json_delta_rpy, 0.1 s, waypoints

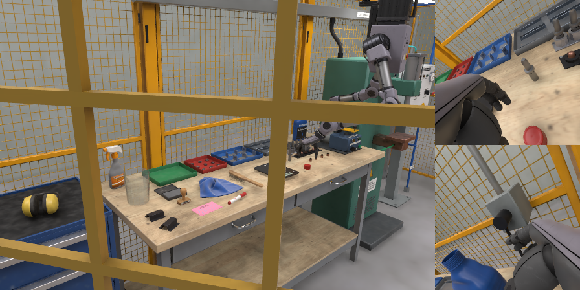R 525 -281 173, 25 89 -38, 96 -27 1, 96, tips 15 -12 123, 26 105 124, 5 106 125, -16 106 122, -40 102 103. L 297 373 88, 0 0 -100, -99 -12 0, 80, tips 15 1 124, 25 -94 125, 5 -94 125, -11 -40 66, -27 -38 59. Base. Camera -307 2221 731, 54 -79 -30, -83 -56 1

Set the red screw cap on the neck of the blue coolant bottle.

{"right": {"position": {"x": 6.5, "y": 4.1, "z": -5.8}, "rotation": {"roll": 0.7, "pitch": 0.3, "yaw": -2.0}, "thumb": {"thumb_x": 0.0, "thumb_y": 0.1, "thumb_z": 0.0}, "index": {"index_x": 0.0, "index_y": -0.1, "index_z": 0.0}, "ring": {"ring_x": 0.0, "ring_y": -0.1, "ring_z": 0.0}}, "left": {"position": {"x": -0.3, "y": -0.8, "z": -2.6}, "rotation": {"roll": 0.0, "pitch": -0.1, "yaw": 0.0}, "thumb": {"thumb_x": 0.2, "thumb_y": -1.0, "thumb_z": -0.1}, "index": {"index_x": -0.1, "index_y": -0.9, "index_z": 0.4}, "middle": {"middle_x": 0.0, "middle_y": 0.1, "middle_z": 0.0}, "ring": {"ring_x": 0.0, "ring_y": -0.5, "ring_z": -0.1}, "little": {"little_x": -0.1, "little_y": 0.7, "little_z": 0.1}}, "base": {"forward": -0.2, "left": -0.1, "turn_left": 0.0}}
